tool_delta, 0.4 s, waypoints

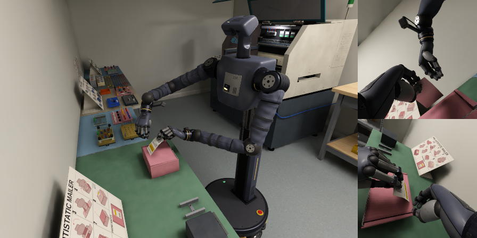R -214 603 987, -1 100 -5, -22 -5 -97, 4, tips 15 38 124, 21 56 125, 4 56 125, -12 57 121, -28 59 109. L -134 601 947, -86 37 -34, 39 92 3, 0, tips 18 -47 121, 23 -57 124, 4 -55 122, -10 -41 66, -22 -39 59. Base. Camera 1613, -2 45 89, 100 5 0

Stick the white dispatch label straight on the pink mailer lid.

R505505505t500500500i500500500m500501500r500499500l500501500 L502519503500501500500t502483491i499509497m501507496r500500500l500500500 B500500500
